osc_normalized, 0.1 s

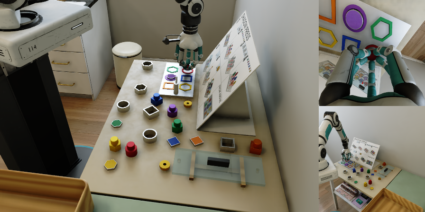R 430 466 824, 0 -1 -100, 23 97 -1, 21, tips 0 -18 144, 19 -6 146, 11 15 145, -11 15 145, -19 -7 145. Base. Camera 834 -488 1418, -39 68 -62, 87 49 -1

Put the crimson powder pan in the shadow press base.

[0.000, 0.000, 0.000, 0.000, 0.000, 0.000, 0.92, 0.000, 0.000, 0.000, 0.000, 0.000, 0.000, 0.000, 0.000, 0.000, 0.000, 0.000, 0.000, 0.000, 0.000, 0.000, 0.000, 0.000, 0.000]
